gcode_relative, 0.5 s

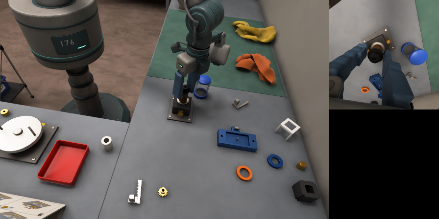R 650 274 902, -1 0 -100, -14 99 0, 42. Camera 1029 -79 1390, -53 36 -77, 50 86 6

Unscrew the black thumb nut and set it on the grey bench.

G91 G1 X18.9 Y-10.5 Z0.0 A-0.1 B-0.1 C-62.9 S41.7
